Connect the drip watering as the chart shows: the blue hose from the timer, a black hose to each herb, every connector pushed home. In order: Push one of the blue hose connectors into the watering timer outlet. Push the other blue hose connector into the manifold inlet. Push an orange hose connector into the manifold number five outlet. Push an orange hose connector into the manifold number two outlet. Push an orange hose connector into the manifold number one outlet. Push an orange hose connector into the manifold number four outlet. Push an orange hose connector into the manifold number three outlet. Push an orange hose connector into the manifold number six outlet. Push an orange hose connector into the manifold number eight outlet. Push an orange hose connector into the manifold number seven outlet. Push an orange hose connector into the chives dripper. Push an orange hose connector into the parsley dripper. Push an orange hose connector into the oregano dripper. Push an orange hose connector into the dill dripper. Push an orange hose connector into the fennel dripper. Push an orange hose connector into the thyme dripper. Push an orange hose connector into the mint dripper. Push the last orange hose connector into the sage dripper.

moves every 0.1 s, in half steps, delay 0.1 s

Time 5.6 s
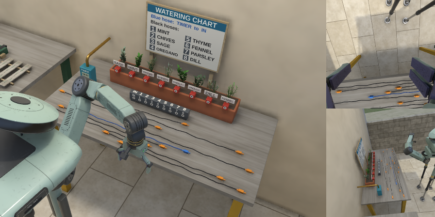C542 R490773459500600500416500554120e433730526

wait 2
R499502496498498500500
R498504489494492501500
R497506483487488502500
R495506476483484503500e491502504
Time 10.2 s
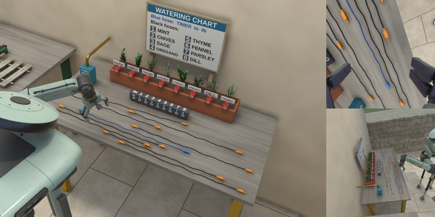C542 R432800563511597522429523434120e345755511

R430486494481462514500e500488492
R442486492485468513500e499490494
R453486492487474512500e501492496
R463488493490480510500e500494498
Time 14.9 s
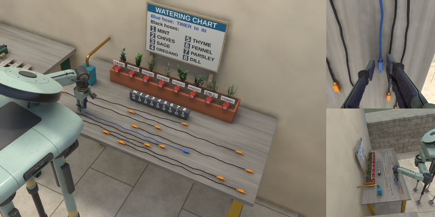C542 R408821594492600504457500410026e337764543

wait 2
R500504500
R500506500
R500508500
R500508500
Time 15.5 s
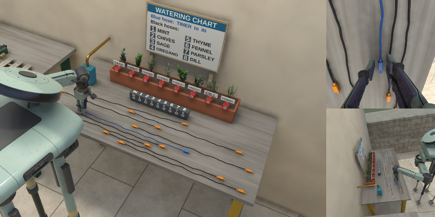C542 R408822594492600504457500410026e337764543

R500508500
R500508500
R500508500
R500508500e502496500
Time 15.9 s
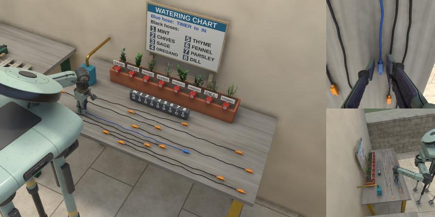C542 R408824594492600504457500410026e337766544

R500508500
R500508500
R500510500
R500500500
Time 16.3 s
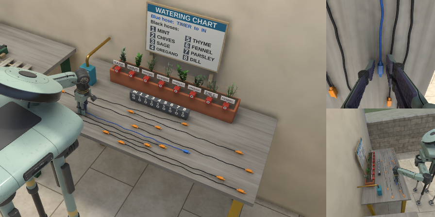C542 R408825594492600504457500410026e337765543

hold
hold
hold
hold
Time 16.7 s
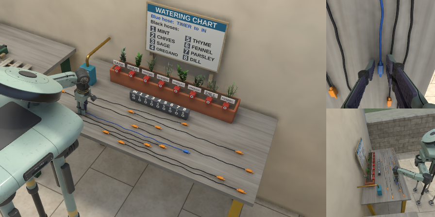C542 R408825594492600504457500410026e337765544

hold
R498496500
R500492500
hold
R500498500
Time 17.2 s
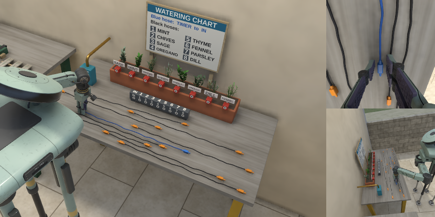C542 R408824594492600504457500410026e337765543

hold
hold
R500502500
R500504500500498500474
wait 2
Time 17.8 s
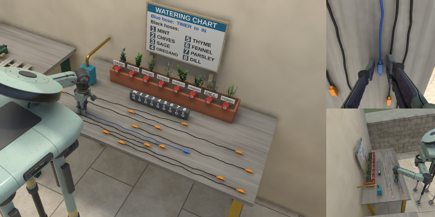C542 R408824594492600504458500409024e337765543

hold
hold
hold
hold
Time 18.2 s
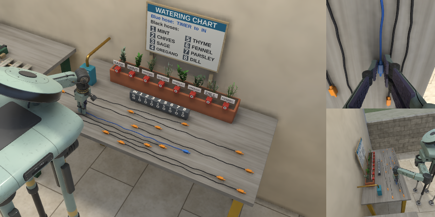C542 R408824594492600504458500409013e337765543

hold
R500488500500504500500
R500476502500508500500
R497462504500518500500
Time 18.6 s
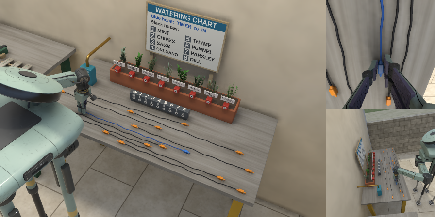C542 R408823594492600504456500410013e337764543

R498456508500528500500
R494456519500536500500
R492462531498538500500e507490505
R488472540498538500500
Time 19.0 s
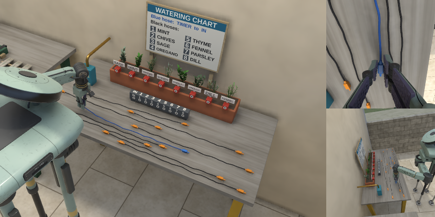C542 R407814596493600506438500421013e337762543

R487482546500538500500
R485492552502538500500
R485498552502538500500
R486500550502538500500
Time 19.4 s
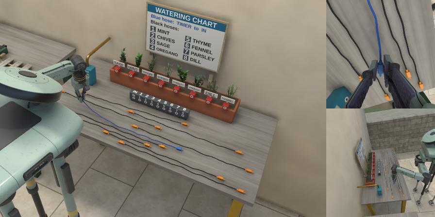C542 R405811605495600506421500439013e338764545

R486500550500538500500
R485500552500538500500e515502517
R485500552502536500500
R486500550502538500500
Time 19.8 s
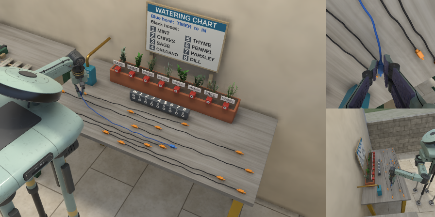C542 R402811616497600507407500463013e341766549

R486500550502538500500
R485500552502538500500
R485500552502538500500
R485500552500538500500
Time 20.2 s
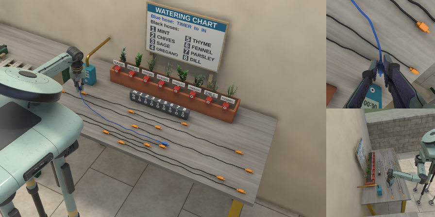C542 R399811627499600508401500489013e344768553

R486502550500536502500
R488506551502538502500e524498521
R490512549502538500500
R498522542502538500500
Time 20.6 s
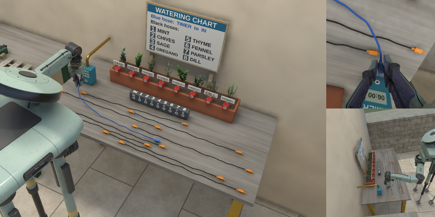C542 R396811638501600507401500517013e349769558

R503534533500534500500
R507532524502524500500
R507522516502514500500
R504508509
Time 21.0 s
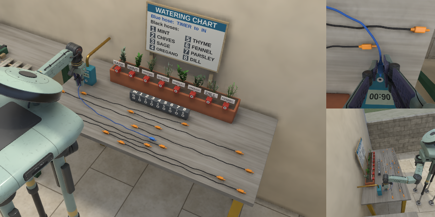C542 R396817645503600507409500540013e354773562

R503502505500502500500
hold
hold
hold
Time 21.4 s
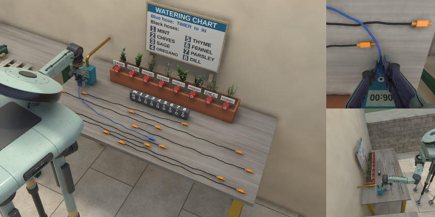C542 R397818646503600507409500542013e354773563

R501500504
R502500509500500498500
R502500511
R502500511
R506500511
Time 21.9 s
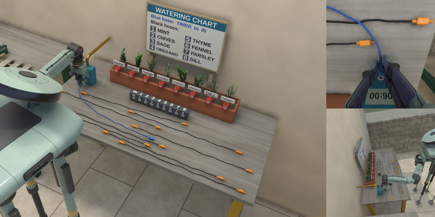C542 R397818648504600507409500542013e355774563

R506500511
R506500511
R506500511
R505500513
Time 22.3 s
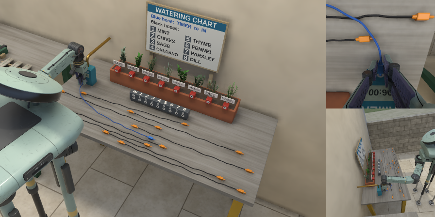C542 R398818650504600507409500542013e358774565

R507500514502500500500
R509500516
R509502516
R509502518
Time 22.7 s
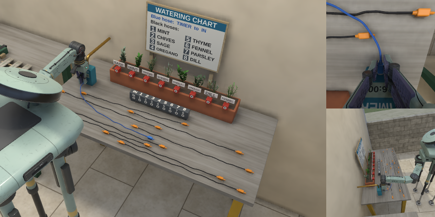C542 R399818651503600506409500542013e360773567

R500502500502500500500
R500502500504500499500
hold
hold
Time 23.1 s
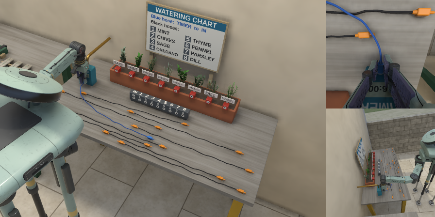C542 R399818652503600507409500542013e360774566

R502500500
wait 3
R500500498
hold
hold
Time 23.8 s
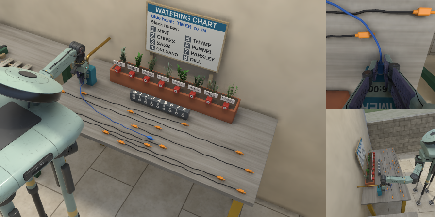C542 R399818652503600507409500541013e360774566

R500500498500500498514
R500500498500500498513
hold
hold
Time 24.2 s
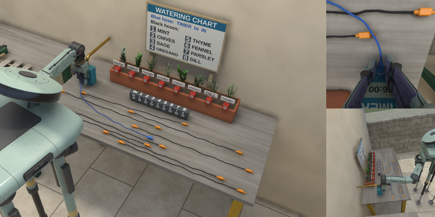C542 R399818651504600508409500541023e359774566

hold
hold
R500496500
R498482498
R502468490500506500500
